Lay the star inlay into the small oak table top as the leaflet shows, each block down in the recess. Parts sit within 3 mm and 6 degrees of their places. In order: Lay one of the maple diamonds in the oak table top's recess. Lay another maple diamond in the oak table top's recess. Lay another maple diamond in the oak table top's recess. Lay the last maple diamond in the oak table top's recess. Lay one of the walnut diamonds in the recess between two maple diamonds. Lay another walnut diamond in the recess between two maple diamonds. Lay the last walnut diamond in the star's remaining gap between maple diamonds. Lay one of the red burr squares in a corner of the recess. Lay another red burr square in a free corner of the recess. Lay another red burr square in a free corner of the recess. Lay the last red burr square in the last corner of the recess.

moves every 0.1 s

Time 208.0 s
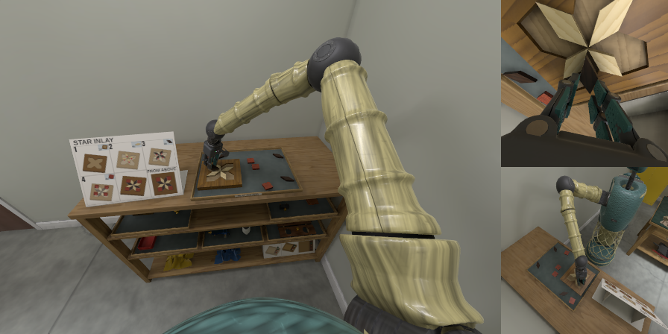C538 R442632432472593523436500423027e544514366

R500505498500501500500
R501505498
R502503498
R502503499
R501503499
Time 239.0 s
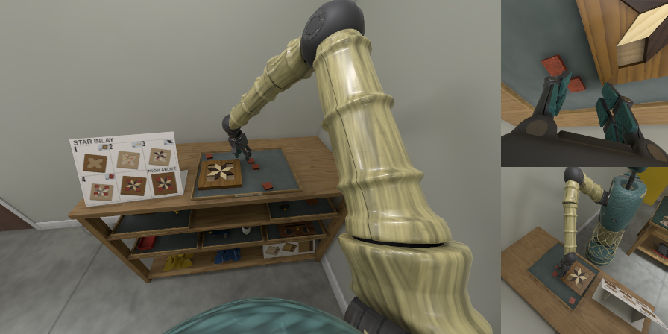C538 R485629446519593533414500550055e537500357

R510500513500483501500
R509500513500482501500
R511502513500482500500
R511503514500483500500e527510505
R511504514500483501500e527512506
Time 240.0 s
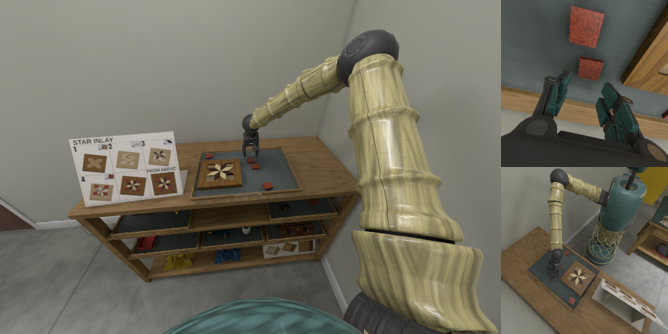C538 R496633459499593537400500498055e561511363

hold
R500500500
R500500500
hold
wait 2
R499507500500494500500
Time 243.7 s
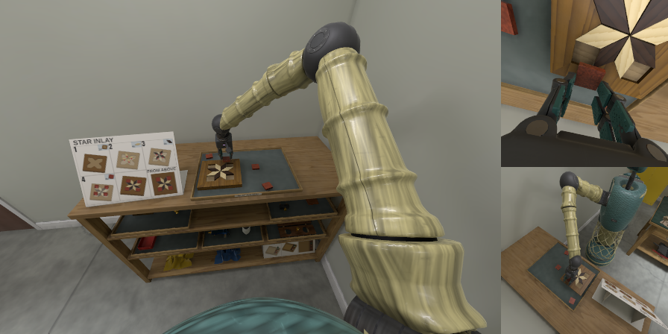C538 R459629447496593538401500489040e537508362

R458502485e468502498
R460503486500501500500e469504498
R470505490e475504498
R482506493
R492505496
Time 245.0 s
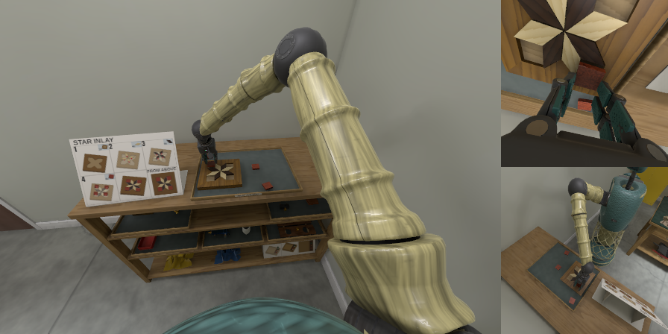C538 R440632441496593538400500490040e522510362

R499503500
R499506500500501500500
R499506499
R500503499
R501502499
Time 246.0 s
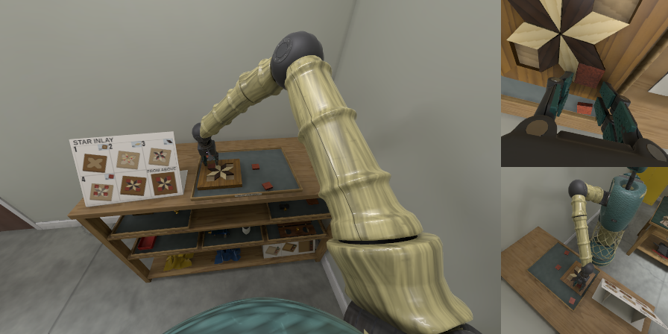C538 R440635441497593538400500491047e521511362

hold
hold
hold
R499494502
R498487506500499500504
R494485519500496500500
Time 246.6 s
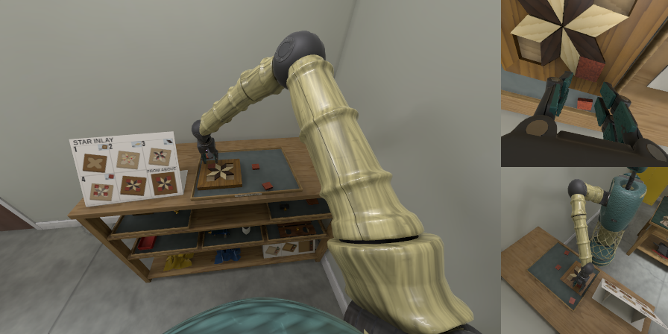C538 R439631443496593538401500490051e522511363

R489488532501494500505e502518511
R486495540501492501500e498526514
R485500542501491501500e496533516
R486503542501491500500e494538516
R487505539501492500500e491537514
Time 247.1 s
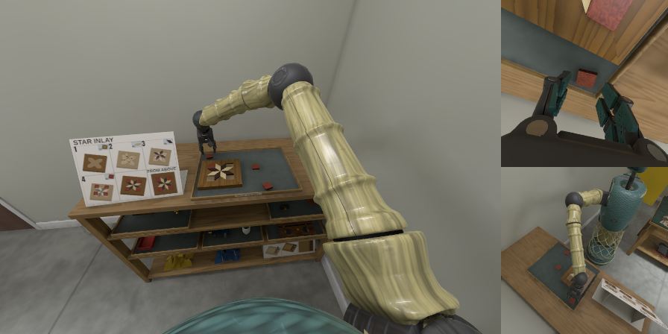C538 R432630465491593537403500475055e521526370

R489508528501494501500
R493509516501497501500
R497506507
hold
R500501500
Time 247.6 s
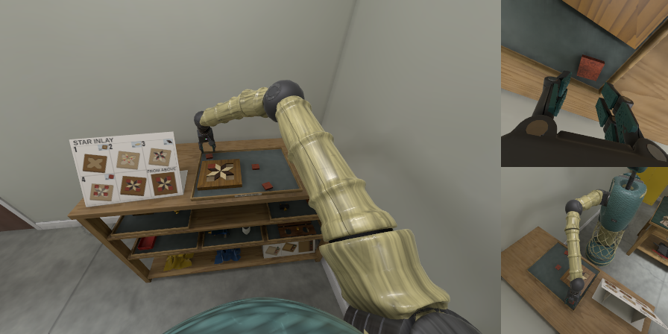C538 R430633471488592537404500471056e519537373

hold
hold
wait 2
R499507500
R499515500
R499516499
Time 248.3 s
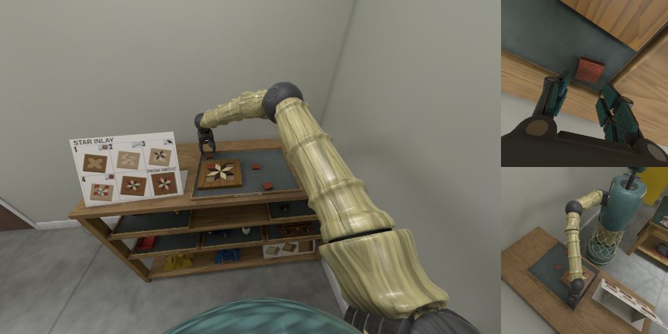C538 R430635471488592537404500471055e518538374

R500510500
R500505499
R500503499
hold
hold
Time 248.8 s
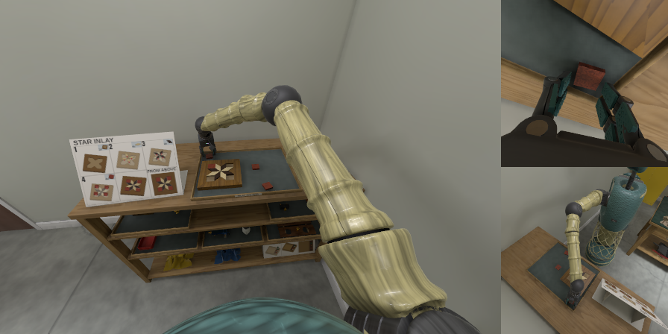C538 R430640471488592537404500471055e518540374

R500499500500500500460
R500499500500500500460
R500500500500500500460
R500500500500500500460
R500500500500500500490
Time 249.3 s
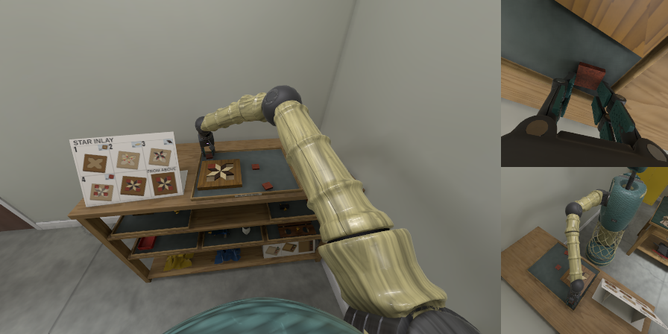C538 R430640471488592537404500471040e518540374

R500500500500500500490
R500500500500500500490
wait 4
R500493499
R502486498
R510477492500501500500e510476494
R518474485500502500500
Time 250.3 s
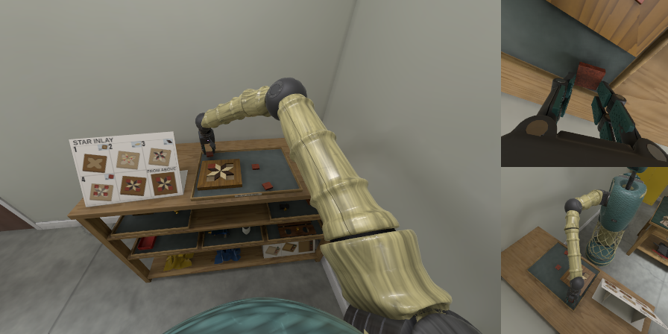C538 R432635469488592537404500471040e520535373

R526478480500504499500
R531489477500505499500
R532497476499506500500
R533499475499507500500e520472489
R533499474499507499500e517472487
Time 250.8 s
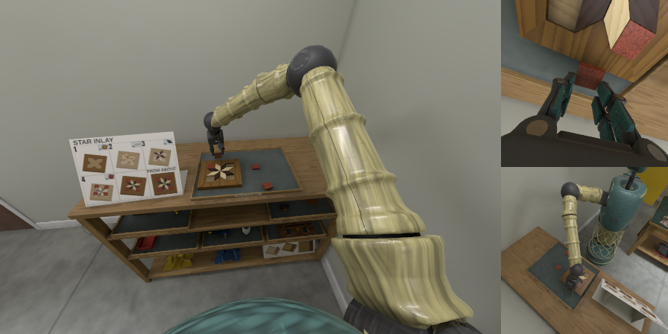C538 R449629456492592539402499482040e532517367

R532500474499506499500e516474487
R532502474499506499500
R532504476499505500500
R525505482500504500500
R515506488
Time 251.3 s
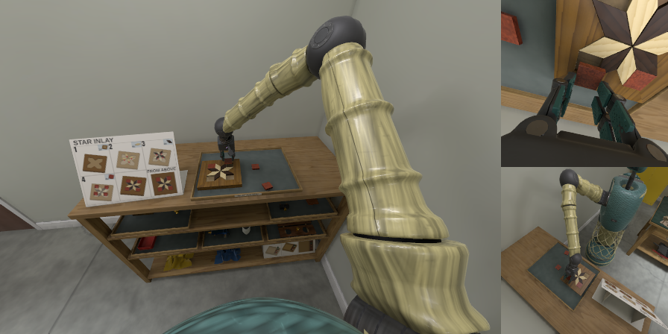C538 R464630445496592540400499491040e540505361

R506506494499501499500
R501504498
hold
hold
hold
hold
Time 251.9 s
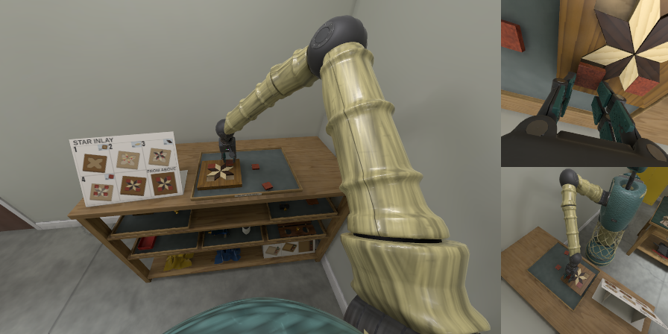C538 R466632444497592539400500491040e541505361

hold
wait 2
R500503500
R500507500
R500506499
R499503499
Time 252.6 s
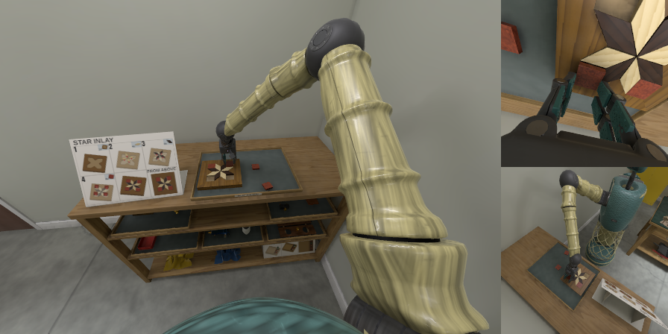C538 R466634444497592538400500491040e540506362

R499502499
R500503499
hold
R500501500500500500510
R500500500500500500507e496498498
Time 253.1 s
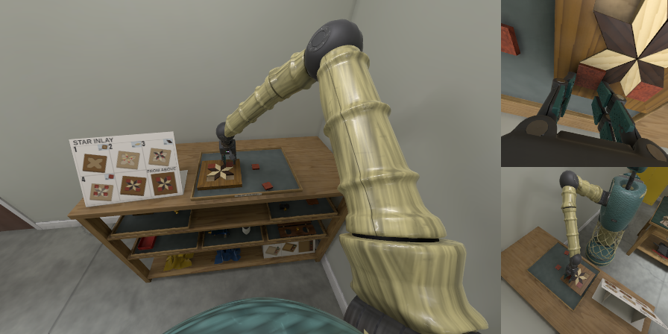C538 R466635443496592539400500491044e540507362

Re496497498
hold
hold
hold
R502493499
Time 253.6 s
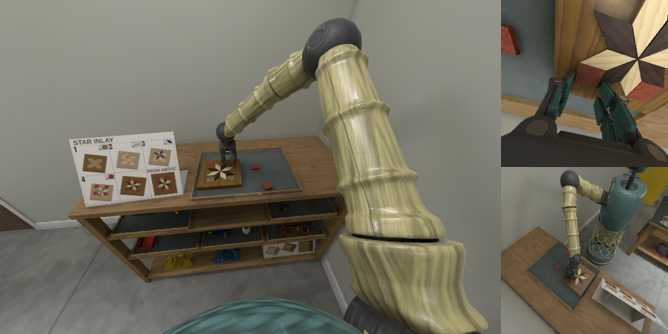C538 R466635443496592539400500491047e539506361

R506487499500500500503
R518485500
R531488500500500500503
R538492501499501500500
R539497500e529496495
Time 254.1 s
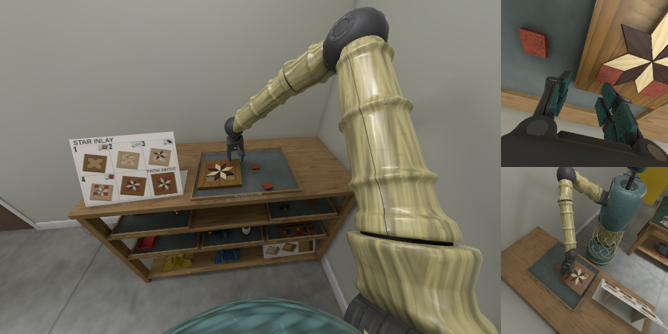C538 R477629443497592538400500492053e551502359

R538500500
R538501500499501499500
R538503500
R537506501499501500503e525500496
R527508500e517501498
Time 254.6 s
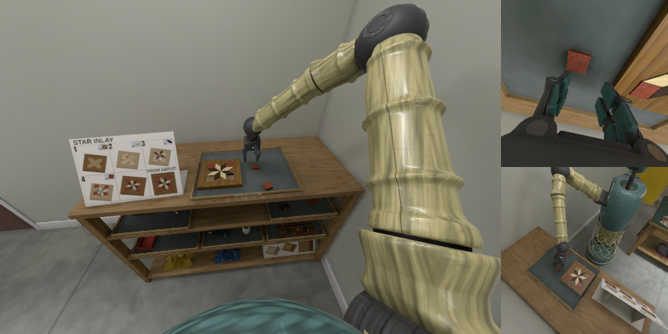C538 R498631443497593537400500493053e566502356

R516508500
R507506500
R502503500
R500501499
hold
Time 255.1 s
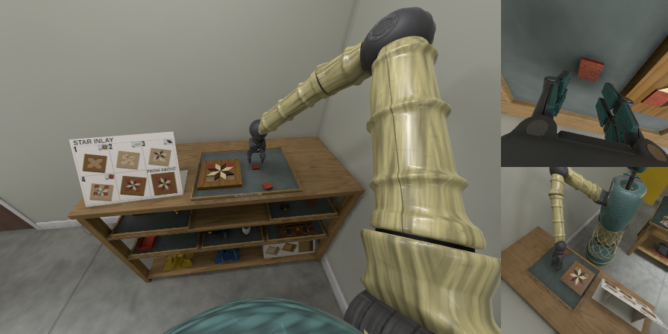C538 R503634443497593537400500493056e569503356

hold
hold
hold
R499507502500499500500
R498514503500497500500
R498516502
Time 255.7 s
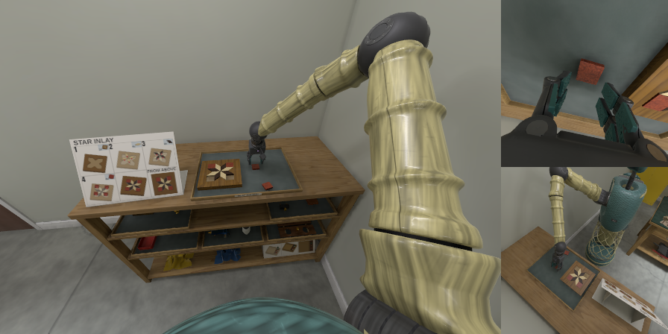C538 R503637444497593536400500491056e568505358

R499510501
R500505499
R500502499
hold
hold
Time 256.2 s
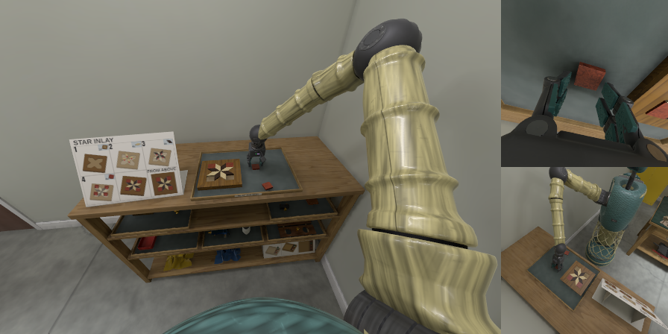C538 R503640444496593537400500490056e567507359

R499500499500500500460
R499499499500500500460
R499499500500500500460
R500500500500500500460
R500500500500500500490
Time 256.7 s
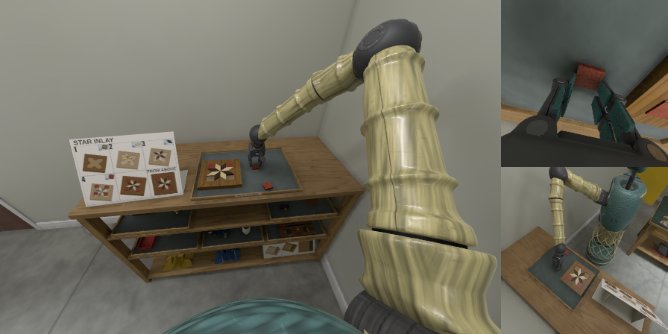C538 R502640444496593537400500490040e567507359

R500500500500500500490
R500500500500500500490
hold
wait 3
R499493499
R497485497
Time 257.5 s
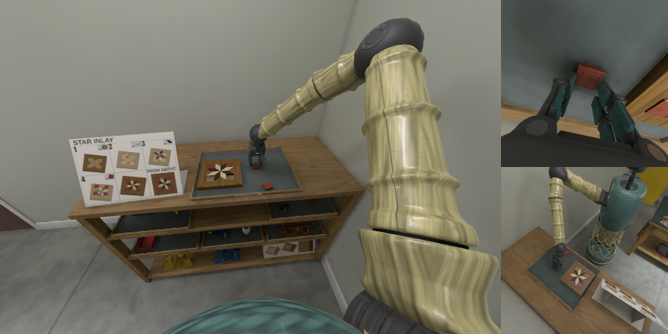C538 R502638444496593537400500490040e568506359

R488476490e496484490
R478473483
R468479476
R462491470
R460498468e463484492
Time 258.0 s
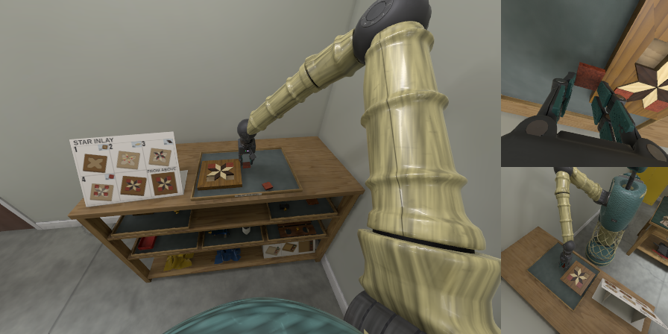C538 R490629434496593537400500490040e561497354

R459500467e460485492
R460501468e464489493
R464502472500500500500
R475506480
R485506488
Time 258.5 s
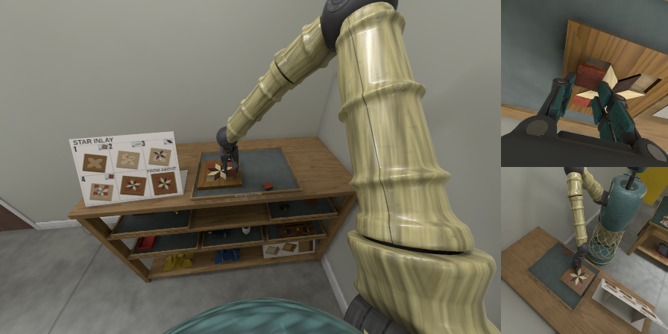C538 R470631419497593537400500491040e542491350

R493505494
R498503498
R500502499
hold
hold
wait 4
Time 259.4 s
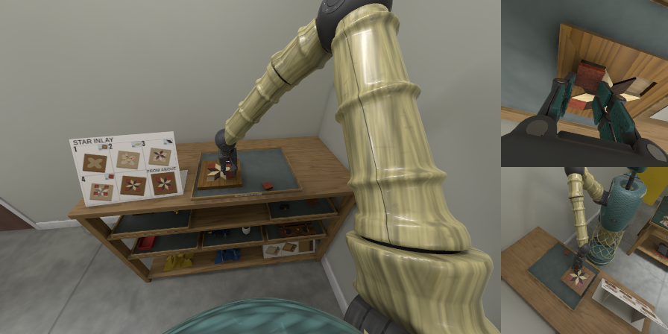C538 R469632418496593537400500491040e540492351

R499503500500501500500
R499506500
R498506501
R498503501
R499502500
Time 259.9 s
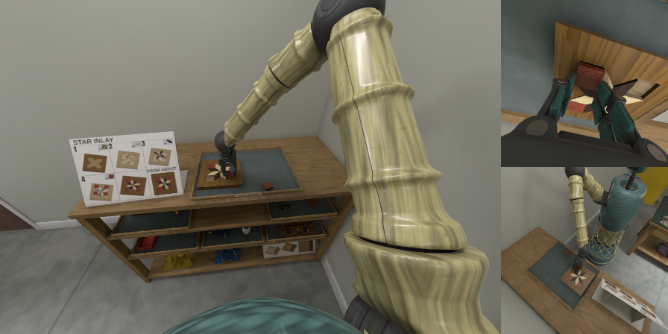C538 R468634418497593537400500491040e538493352

R500502500
R500502500
R500501500500500500510
R500500500500500500507
hold
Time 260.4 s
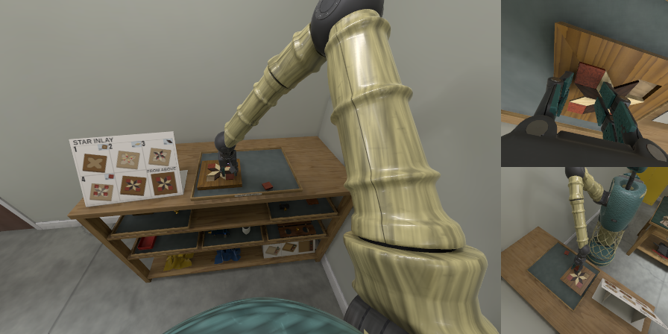C538 R468635418497593537400500491047e537493352

hold
hold
hold
R500500499e490495496
Re479490490
Re472488486
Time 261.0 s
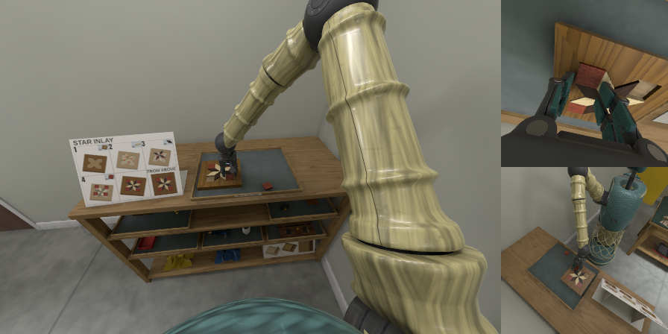C538 R468635418496593537400500491047e533491350

Re471490485
Re472491486
Re474492487
Re476494488
hold
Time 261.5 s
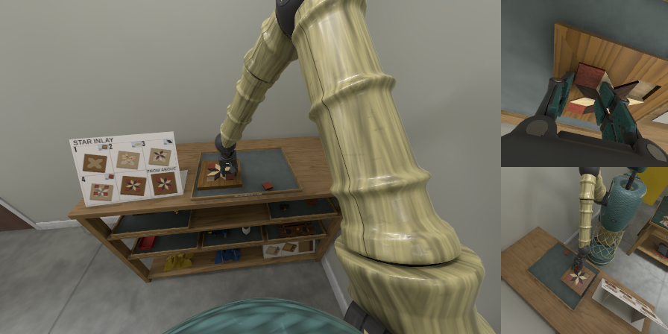C538 R468635418497593537400500491047e519487343

hold
hold
R502494500
R506487498500500500503
R519485494500497500500e523487493
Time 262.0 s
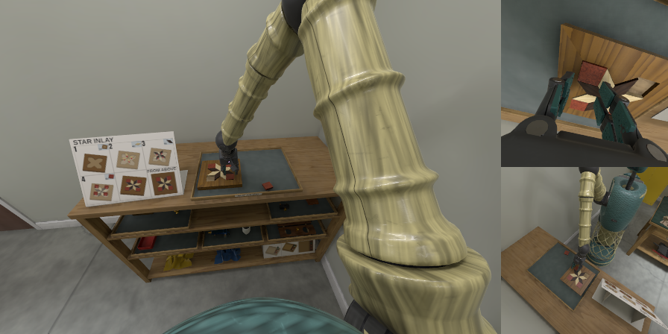C538 R470632418496593537400500491047e521485342

R533487490499494500505e532486492
R539492489499493500500e538488494
R541498489499492500508
R541500488499491499500
R541500488499490499500
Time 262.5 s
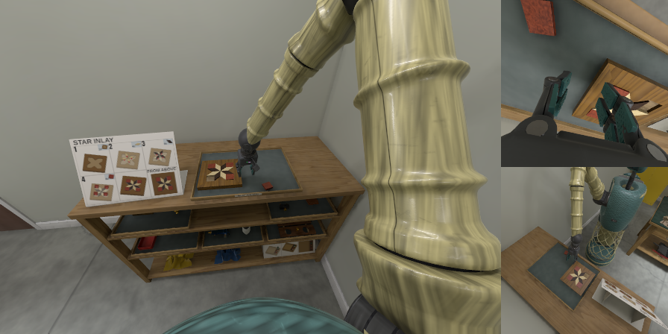C538 R489629412492593535403500478055e541479338

R540500488500490500500e544496495
R541501488499491500500e543498494
R540503488499492500500e545501494
R538506489499493500500
R529508492500495499500
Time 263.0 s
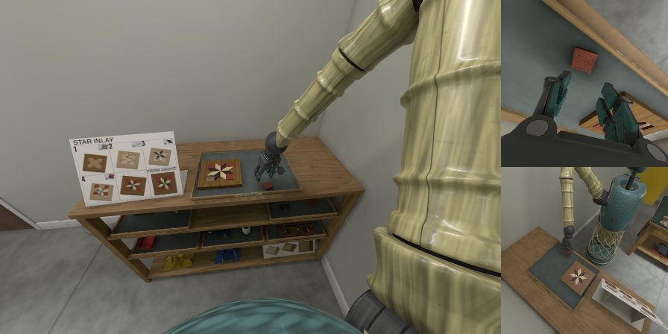C538 R513631405486594532408499461055e565479335

R517508495500497499500
R505506497
R501503499
hold
hold
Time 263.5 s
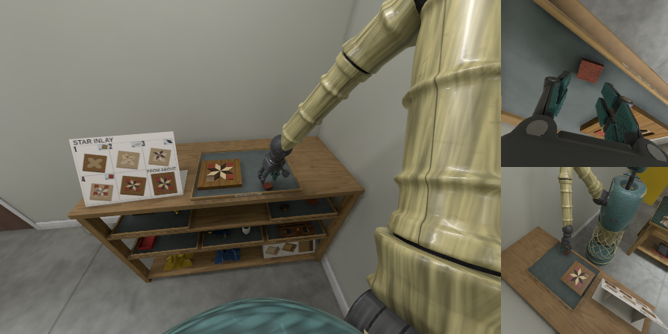C538 R516633404486594532409500459055e567479336

hold
hold
hold
hold
R498509501500501500500
R496516503500502500500e465501510
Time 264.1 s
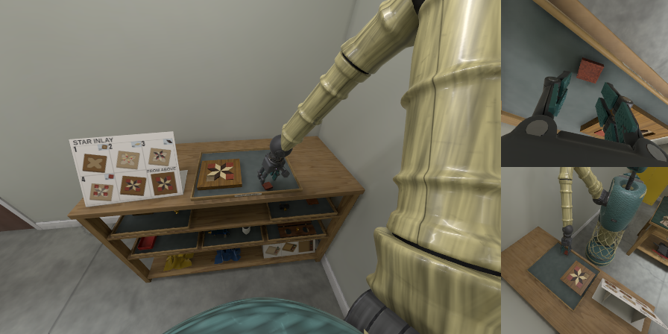C538 R515635405486594532408500460055e564480337

R496516503500502500500e465501509
R498510501e475501505
R501506499e483501502
R501503499e489500500
Re495500500
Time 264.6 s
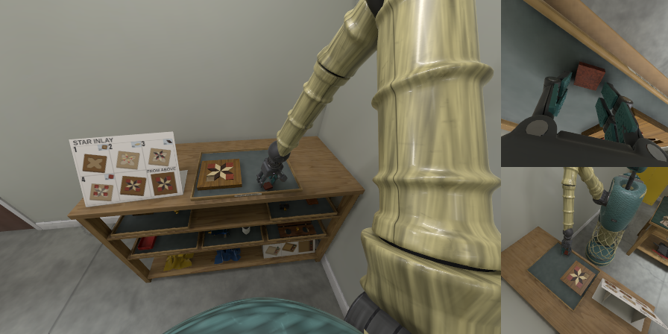C538 R515640405487594532408500462055e552480339

Re498500500
Re499500500
R500499500500500500460e500500500
R499499500500500500460
R499500500500500500460
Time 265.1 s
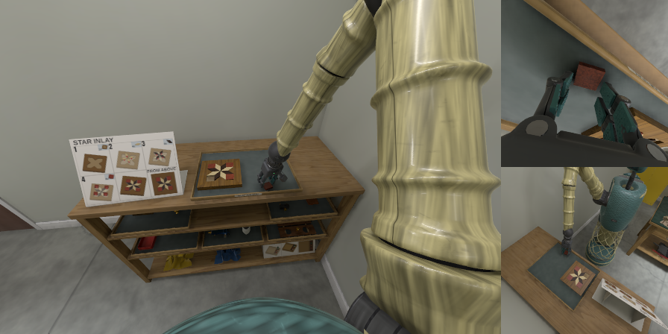C538 R515640405487594532408500462041e552480339

R500500500500500500460
hold
hold
hold
hold
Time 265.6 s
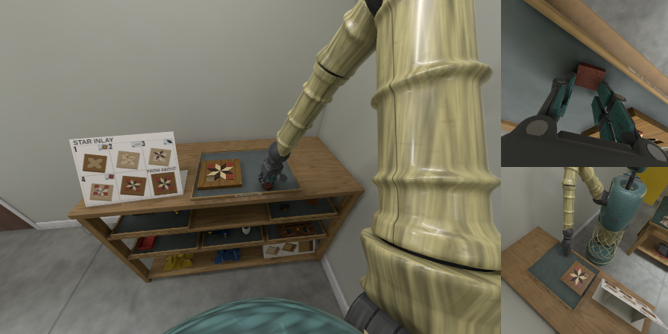C538 R515640405487594532408500462040e552480339

hold
R499493499
R496485500e529499495
R486476502500501500500e529497493
R475473504500503500500e516496493
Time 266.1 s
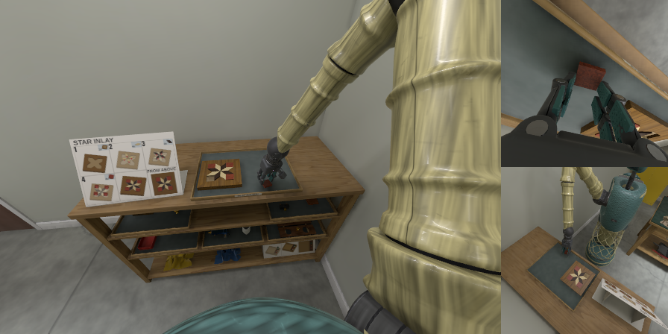C538 R512635406487594532407500462040e560480337

R462480505500504500500e490497498
R454490506500505500500e468499503
R451497507500506500500e456501506
R452500507500506500500e454503506
R452500506500506500500e455504505
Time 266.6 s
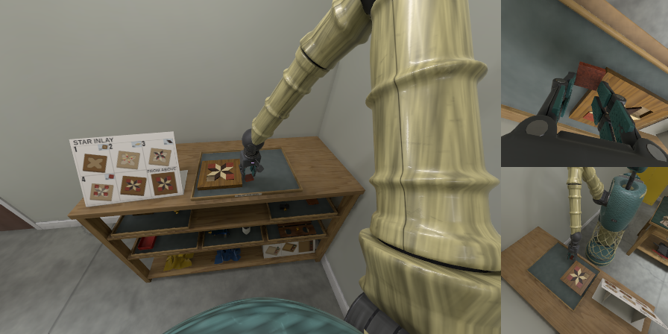C538 R489629409490594533404500472040e546479339

R452500506500507500500e457506504
R452499507501507500500e459507503
R452500507501507500500e462509504
R452500507500506501500e463510503
R452500506500506501500
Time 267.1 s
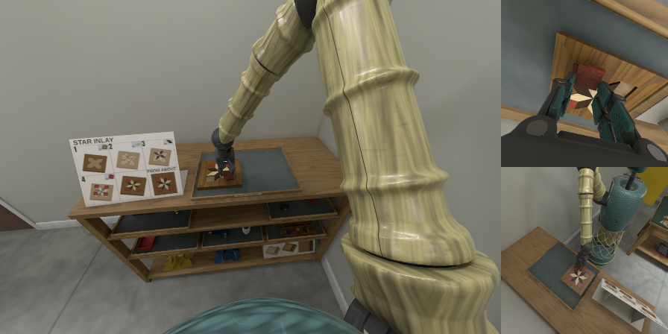C538 R463629413495594534401500484040e524484341

R452501506500505500500
R456504506500504500500
R468506505501503501500e473511502
R481506502501502501500e480507499
R491504500e489504500
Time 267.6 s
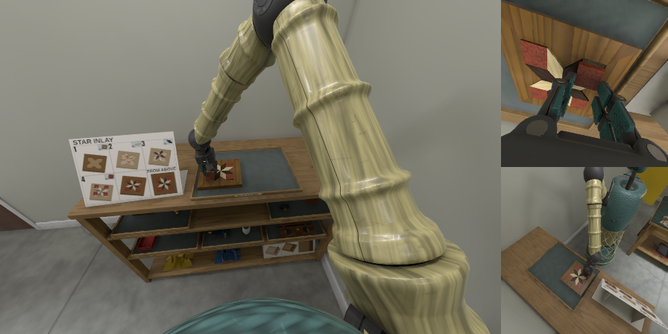C538 R443631416497594534400500492040e509490343

R497503500
hold
hold
R500499500
hold
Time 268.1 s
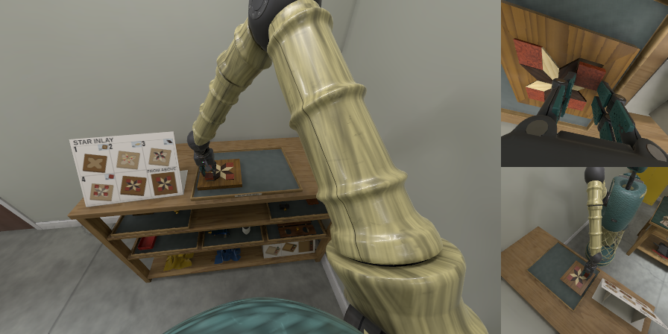C538 R442632416497594535400500492040e508491344

hold
hold
hold
R501503499
R501506499
R501506500
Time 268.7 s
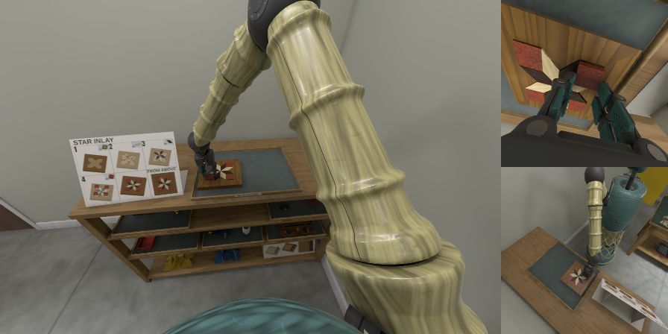C538 R443634416497594535400500491040e507492344

R501503501
R501502500
R500502500
R499502500
R499501500500500500510
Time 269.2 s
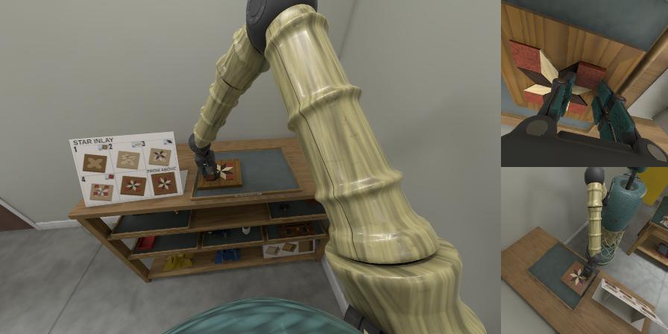C538 R443635416497594535400500491040e507493345

R500501499500500500507
hold
hold
hold
hold
R500492499
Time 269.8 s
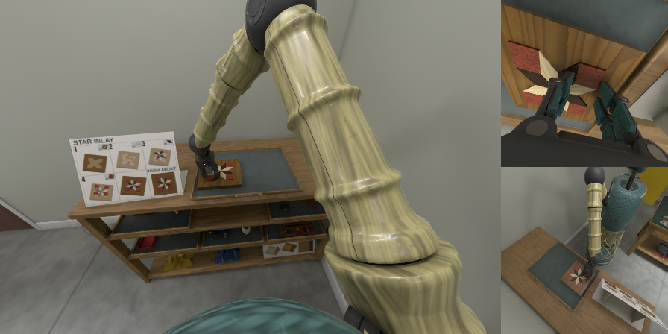C538 R443636416497594535400500491047e507493345

R502484498500500500522
R506475495500499500500e515485491
R510469491500499500540e520480487
R514468487500499500525e524477485
R518470484500499500524e525477484
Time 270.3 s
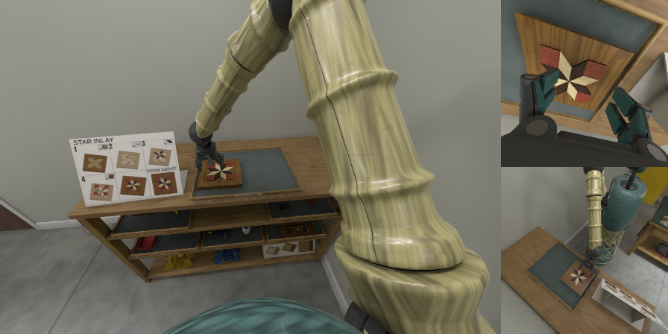C538 R448621411496594535400500490093e516484339

R520473482e525478483
R520476482e525480483
R517482485e520485487
R512489489499500499500e514490491
R506495494e507495496
